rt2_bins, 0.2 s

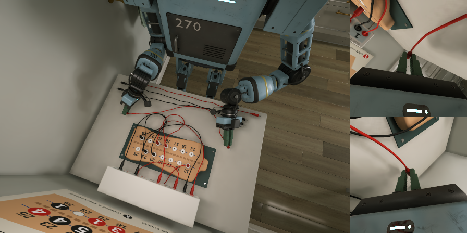R 384 -277 62, 57 -36 -74, 78 -3 62, 10. L 387 233 70, 85 24 -47, -48 73 -49, 11. Base. Camera 580 85 836, -30 -14 -94, -31 95 -5

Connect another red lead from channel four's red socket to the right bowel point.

0 150 142 137 169 97 131 255 156 97 140 123 109 81 255 128 128 128
